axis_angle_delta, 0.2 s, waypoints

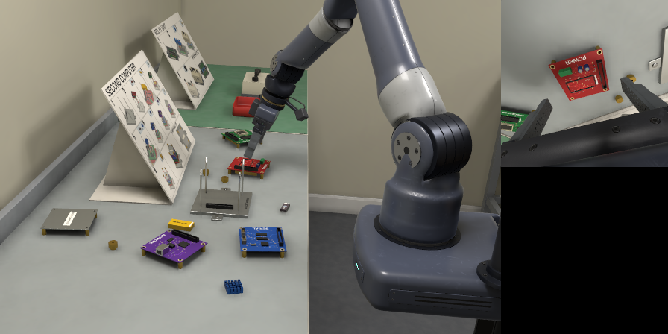R 408 -393 73, 32 -4 -95, 14 99 0, 110. Base. Camera 315 1042 605, 6 -92 -38, -100 -9 4

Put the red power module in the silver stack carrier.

position: 0.5 -0.3 0.2; rotation: 0.14 0.99 0.00 12.3
base: 0.0 0.0 0.0
